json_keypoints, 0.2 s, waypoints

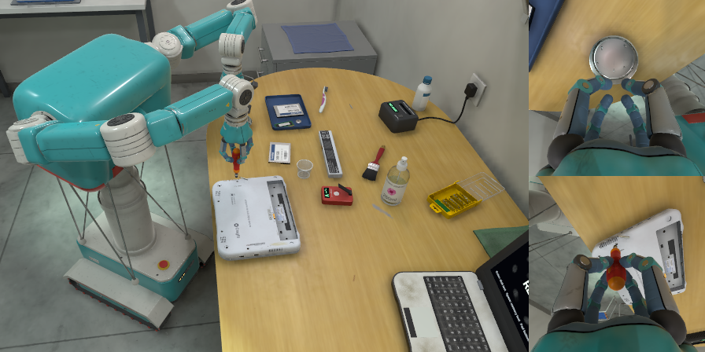R 478 18 880, 0 0 -100, 81 -58 0, 17, tips 0 -15 121, 14 0 122, 0 15 122, -16 0 122. L 313 290 840, 0 0 -100, 57 -82 0, 22, tips 0 18 123, 18 0 123, 0 -17 123, -18 0 123. Base. Camera 921 -764 1674, -30 65 -69, 90 44 3
{"right": {"points": [478.1, 18.2, 1000.0, 463.1, 29.1, 880.0, 492.9, 7.8, 879.9], "thumb": [0.0, -15.4, 121.5], "index": [13.9, 0.0, 122.0], "middle": [0.0, 14.6, 122.1], "ring": [-16.3, 0.0, 122.0]}, "left": {"points": [313.5, 289.9, 959.9, 325.3, 273.1, 839.9, 301.5, 307.5, 840.0], "thumb": [0.0, 17.7, 123.4], "index": [17.8, 0.0, 122.9], "middle": [0.0, -17.5, 123.4], "ring": [-18.0, 0.0, 123.1]}, "base": [0.0, 0.0, 0.000]}

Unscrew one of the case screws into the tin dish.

{"right": {"points": [479.1, 18.1, 999.6, 473.3, 27.6, 879.6, 483.0, 8.0, 879.6], "thumb": [1.0, 14.1, 97.9], "index": [-25.1, 6.0, 85.0], "middle": [5.0, -25.5, 84.1], "ring": [21.7, 8.0, 88.0]}, "left": {"points": [313.3, 289.6, 960.1, 325.2, 272.8, 840.1, 301.5, 307.1, 840.2], "thumb": [0.0, 17.2, 123.5], "index": [17.7, 0.0, 122.9], "middle": [0.0, -17.8, 123.5]}}
